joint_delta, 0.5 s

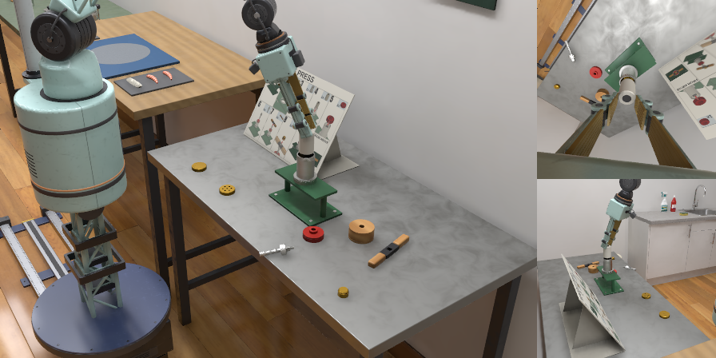R joints 49 32 128 -9 -3 9, 499 -537 264, 26 -28 -92, 75 66 1, 42. Torso joints 233. Camera -496 -1828 1030, 48 72 -50, 83 -56 -1

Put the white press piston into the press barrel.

R497506504600489401480
